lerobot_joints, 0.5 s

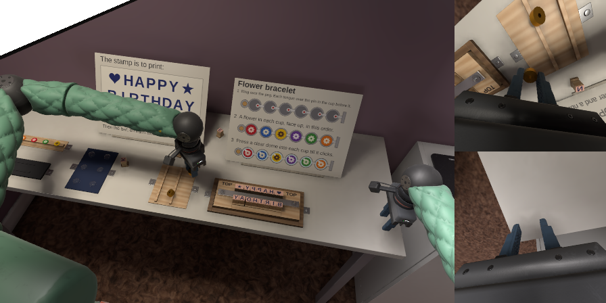R joints 98 90 -98 109 90 -90 -76, 599 -663 876, 0 0 -100, 100 7 0, 36. L joints 94 27 -96 115 -88 85 48, 632 -42 866, 0 1 -100, 64 76 0, 24. Torso joints 539. Camera 58 -281 1724, 62 13 -78, 24 -97 3
{"right_j1.pos": 98.1, "right_j2.pos": 90.1, "right_j3.pos": -97.8, "right_j4.pos": 108.7, "right_j5.pos": 89.9, "right_j6.pos": -90.1, "right_j7.pos": -75.5, "right_grip.pos": 33, "left_j1.pos": 94.5, "left_j2.pos": 27.1, "left_j3.pos": -96.0, "left_j4.pos": 115.1, "left_j5.pos": -88.3, "left_j6.pos": 84.8, "left_j7.pos": 47.5, "left_grip.pos": 22, "t1.pos": 539.3}

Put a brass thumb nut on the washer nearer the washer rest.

{"right_j1.pos": 98.1, "right_j2.pos": 90.1, "right_j3.pos": -97.8, "right_j4.pos": 108.7, "right_j5.pos": 89.9, "right_j6.pos": -90.2, "right_j7.pos": -75.5, "right_grip.pos": 33, "left_j1.pos": 94.6, "left_j2.pos": 21.0, "left_j3.pos": -95.9, "left_j4.pos": 113.1, "left_j5.pos": -87.9, "left_j6.pos": 84.6, "left_j7.pos": 97.1, "left_grip.pos": 0, "t1.pos": 538.7}
